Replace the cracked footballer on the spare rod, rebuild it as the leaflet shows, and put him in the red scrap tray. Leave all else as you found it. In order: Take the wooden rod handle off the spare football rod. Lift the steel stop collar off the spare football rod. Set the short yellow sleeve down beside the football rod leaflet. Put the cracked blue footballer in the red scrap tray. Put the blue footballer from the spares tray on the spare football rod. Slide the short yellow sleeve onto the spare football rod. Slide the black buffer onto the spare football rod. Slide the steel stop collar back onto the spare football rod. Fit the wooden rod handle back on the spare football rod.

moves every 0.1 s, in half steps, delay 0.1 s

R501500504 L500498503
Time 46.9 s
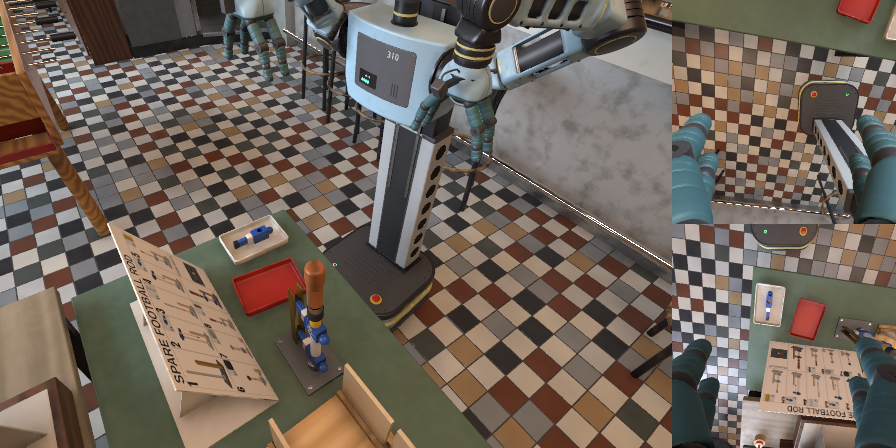C545 R464575437500600500569500428112t519434631i519566631m481566631r481434631e480552505 L556592403500600500431500572112t519566631i519434631m481434631r481566631e624551435

L500500503501498501500
L497508497505490506500
L495520488515474516500e514532477
L490540477527456527500e525560459
L480560469543436536500e530590441
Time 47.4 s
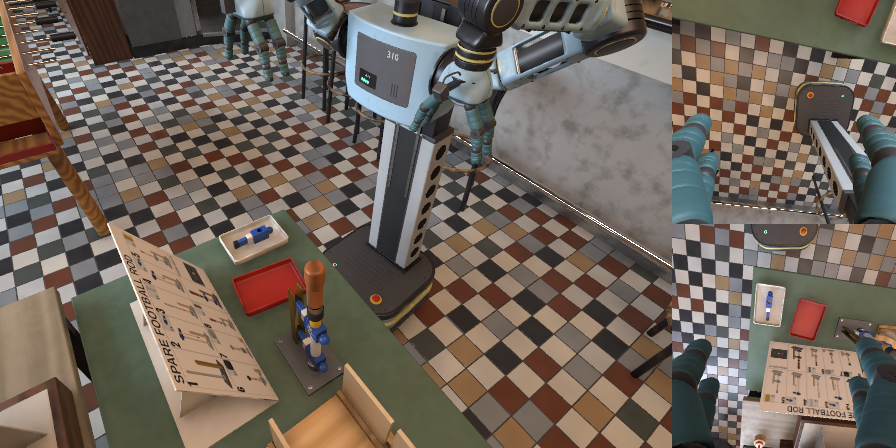C545 R464575437500600500569500428112t519434631i519566631m481566631r481434631e480553504 L555594402495600504426493567112t519566631i519434631m481434631r481566631e625555432

L466582466560420540500e529618428
L446602470577410538500e520644420
L425618482593406529500e504666418
L401628500605408518500e483676421
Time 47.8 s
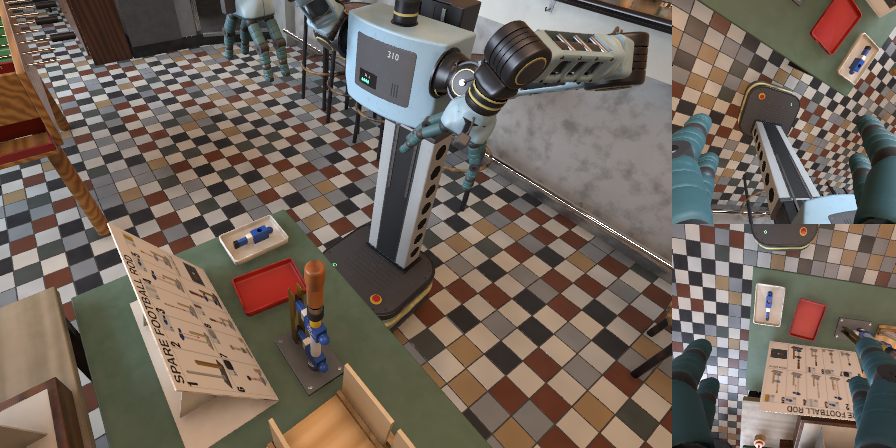C545 R464575436500600500569500428112t519434631i519566631m481566631r481434631e479552505 L549606397468590528411461523112t519566631i519434631m481434631r481566631e630575421

L380628522613416506500e461678430
L367622544615430494500e445672442
L365608562611444486500
L373590574599460481500
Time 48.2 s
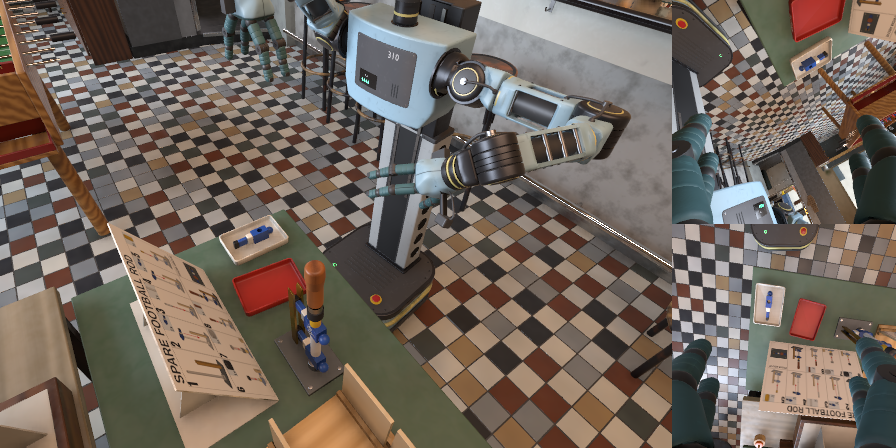C545 R464575436500600500569500428112t519434631i519566631m481566631r481434631e480553505 L531626400445562556416464459112t519566631i519434631m481434631r481566631e623602411

L390568575580472479500
L417546563559484482500
L448526544537490488500
L475514526
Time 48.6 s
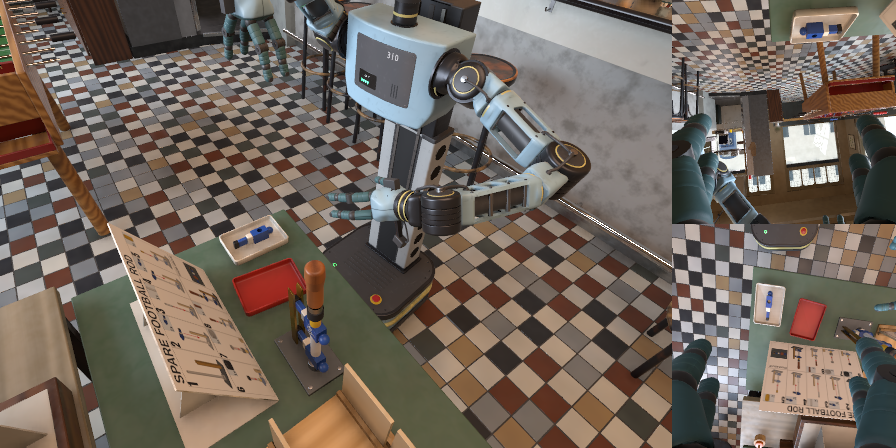C545 R464575436500600500569500428112t519434631i519566631m481566631r481434631e480553504 L514636410441541570422495438112t519566631i519434631m481434631r481566631e613617408

L489504512
hold
R500500506
hold
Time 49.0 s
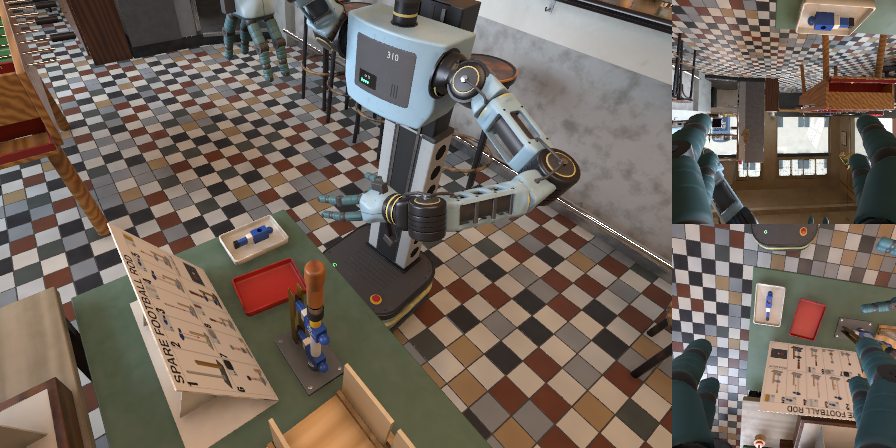C545 R464575436500600500569500428112t519434631i519566631m481566631r481434631e480553504 L512637412441538571423500436112t519566631i519434631m481434631r481566631e612618408

hold
hold
hold
L503498506
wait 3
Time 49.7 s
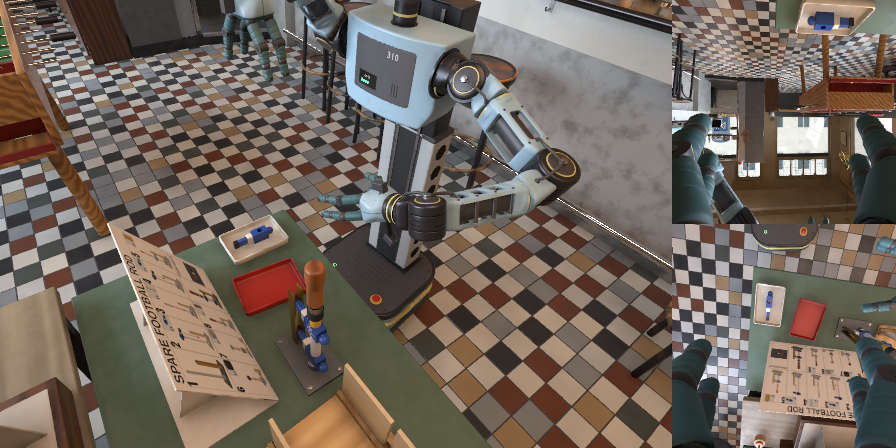C545 R464575436500600500569500428112t519434631i519566631m481566631r481434631e480553504 L512637412441538571423500436112t519566631i519434631m481434631r481566631e613618408

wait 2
R500502506500500503500
R495504507501502507500
R488510508504502513500
R480514510505504520500
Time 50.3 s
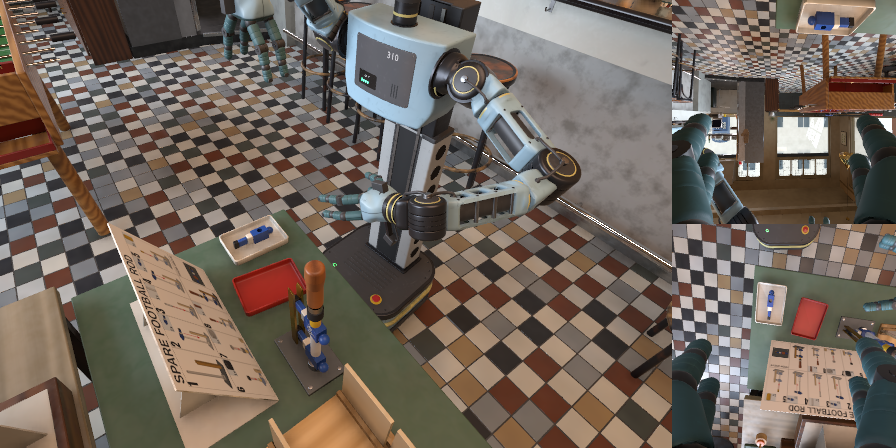C545 R463575437497600501569503427112t519434631i519566631m481566631r481434631e480552505 L512637412441538571423500436112t519566631i519434631m481434631r481566631e613618408

R472518511507504526500
R464520514507504534500e495488512
R457522517509504543500e493486517
R449522518509502551500e495482521
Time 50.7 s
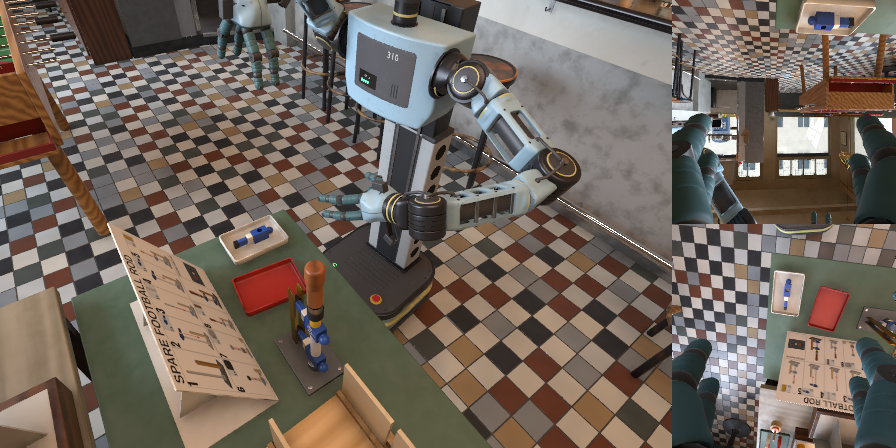C545 R458579438481598505566517426112t519434631i519566631m481566631r481434631e479550507 L512637412441538571423500436112t519566631i519434631m481434631r481566631e613618408

R445518520510498559500e497478524
R442514520508492566500e498476528
R442508517507486571500e498474531
R445502514506478575500e499474535
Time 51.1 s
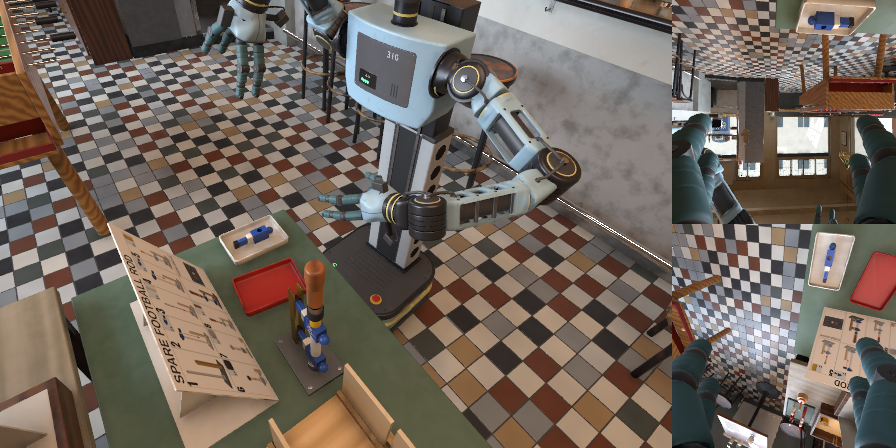C545 R448581441450586509558541429112t519434631i519566631m481566631r481434631e479546512 L512637412441538571423500436112t519566631i519434631m481434631r481566631e613618408

R453494507504468580500e501472540
R466488501501456582500e500470545
R483484493503444584500e500470548
R505480485505428584500e500470554
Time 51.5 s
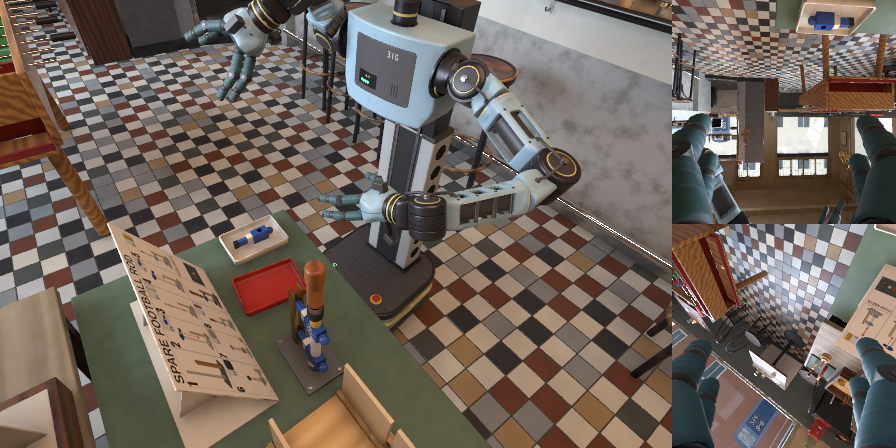C545 R441579440418557496547565441112t519434631i519566631m481566631r481434631e479541519 L512637412441538571423500436112t519566631i519434631m481434631r481566631e613618408

R524466476515412589500e495470561
R536444468532398595500e486474571
R543412464552396612500e476478578
R546380464565404630500e464486583
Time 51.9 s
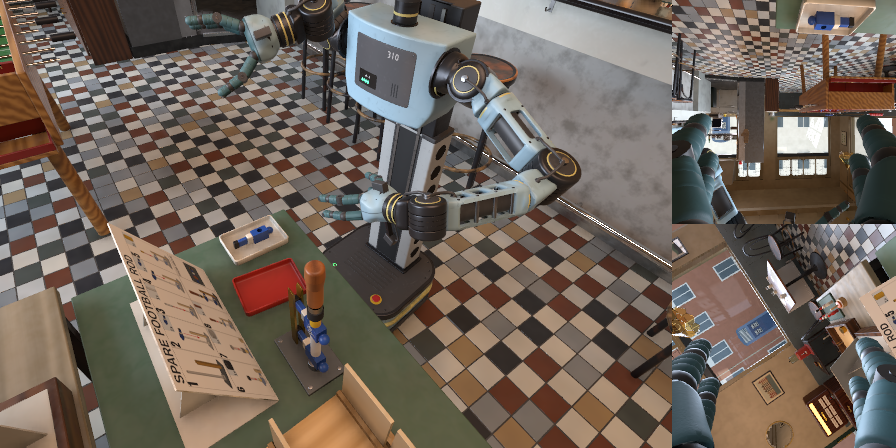C545 R444571435411516457530591472112t519434631i519566631m481566631r481434631e477537529 L512637412441538571423500436112t519566631i519434631m481434631r481566631e613618408

R554354462568416648500e457496581 L498498504
R573348453558424655500e451506571
R607364431538416641500e451516547
R643412402522398596500e454522512
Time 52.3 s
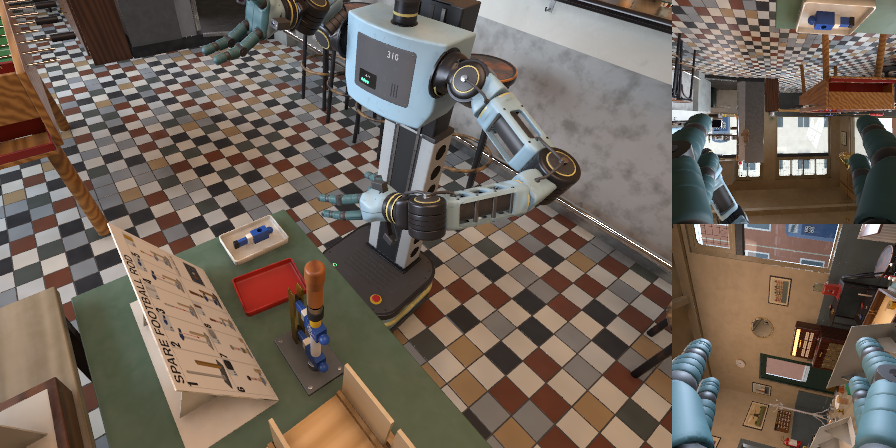C545 R455548425444477420460592502112t519434631i519566631m481566631r481434631e471537541 L512637412441538571423500436112t519566631i519434631m481434631r481566631e613618408

R664476383521384535500e462528475
R665538382538382479500e468532446
R652586396561396440500e473536431
R628616421584418420500e476540422
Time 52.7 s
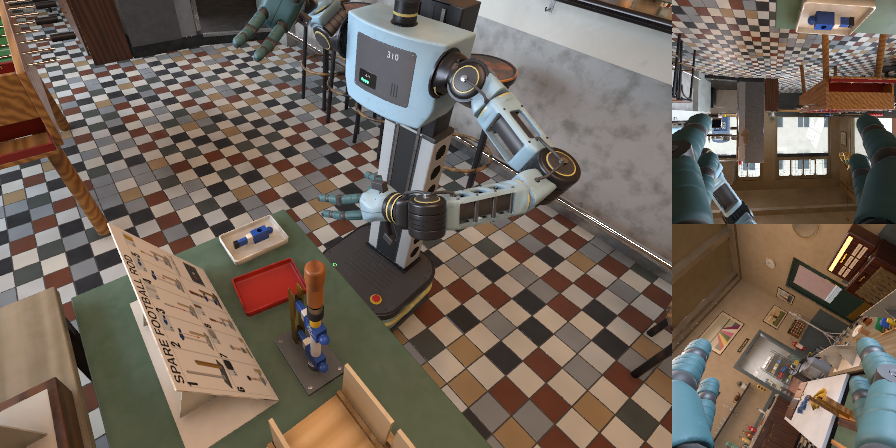C545 R482549406501489401458590489112t519434631i519566631m481566631r481434631e467540535 L512637412441538571423500436112t519566631i519434631m481434631r481566631e613618408

R598634447601444415500e482546420
R569640473611468417500e485548420
R536644492616494426500e489550421
R505642509620518436500e494552425
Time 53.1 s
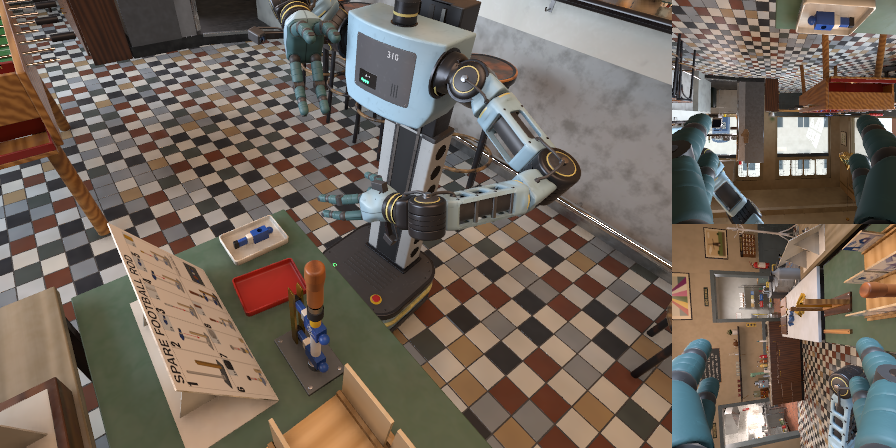C545 R497571399531535412498593536112t519434631i519566631m481566631r481434631e465546524 L512637412441538571423500436112t519566631i519434631m481434631r481566631e613618408

R480634523616538447500e498552429
R463622536613554458500e502550434
R449608548605566467500e505548439
R439596555598574477500e506546444
